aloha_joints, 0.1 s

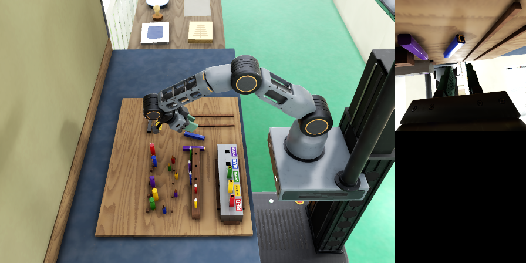R joints 1 48 73 -13 104 -16, 494 -49 78, -69 -21 -69, 29 -96 0, 27. Torso joints 500. Base. Camera 466 934 1088, 0 -68 -73, -100 0 -1
[0.016, 0.834, 1.268, -0.234, 1.815, -0.278, 0.28, 0.500, 0.000, 0.000, 0.000]

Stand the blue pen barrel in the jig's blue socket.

[0.083, 0.877, 1.197, -0.067, 1.878, -0.080, 0.28, 0.500, 0.000, 0.000, 0.000]
